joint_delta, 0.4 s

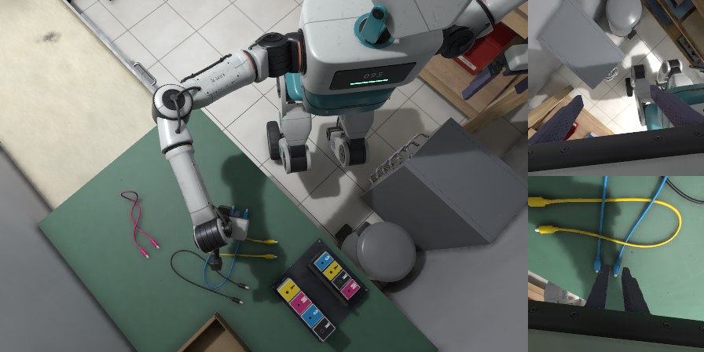R joints 121 58 -127 80 -62 98 34, 423 -408 39, -30 11 -95, -33 -95 0, 23. L joints 23 132 20 123 -31 99 -142, 226 297 245, 0 0 -100, 0 -100 0, 128. Torso joints 232. Base. Camera 582 -334 1038, -25 3 -97, 12 99 0

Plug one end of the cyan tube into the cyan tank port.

R475506500507489473497500 L500500500500500500500500 B500500500
